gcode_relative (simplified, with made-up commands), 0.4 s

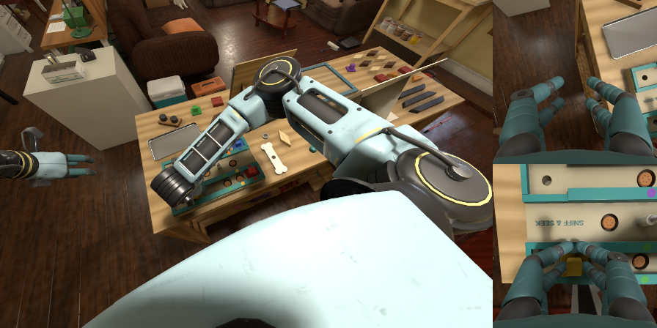R 373 45 63, 34 -2 -94, -7 -100 0, 3, tips 19 -10 130, 19 9 129, -19 17 131, -19 -19 132. L 543 302 165, 40 -14 -90, -31 -95 0, 32, tips 19 24 131, 19 -23 131, -19 -24 131, -19 24 131. Base. Camera 112 -27 604, 43 -23 -88, -47 -88 0

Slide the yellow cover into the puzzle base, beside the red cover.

T1 G91 G1 X-5.4 Y-88.5 Z0.4 A0.0 B0.0 C0.0 S0.0
T1 M100 (thumb) 0.0 4.6 -2.3
T1 M100 (index) 0.0 -7.8 -3.4
T1 M100 (middle) 0.0 -8.2 -3.9
T1 M100 (ring) 0.0 8.8 -3.9
T2 G91 G1 X0.0 Y-0.4 Z0.1 A0.0 B0.0 C0.0 S32.1
